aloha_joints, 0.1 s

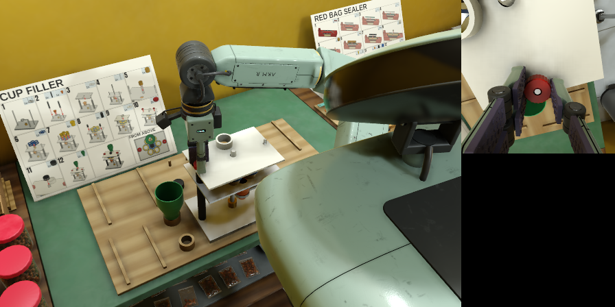R joints 46 114 -65 118 -57 99 1, 563 134 222, 0 0 -100, -98 18 0, 25. Torso joints 617. Base. Camera -91 338 864, 68 -29 -67, -38 -93 2
[0.796, 1.988, -1.136, 2.061, -0.994, 1.721, 0.013, 0.21, 0.617, 0.000, 0.000, 0.000]

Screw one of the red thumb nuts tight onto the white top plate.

[0.800, 1.998, -1.143, 2.056, -0.989, 1.713, 0.497, 0.12, 0.617, 0.000, 0.000, 0.000]
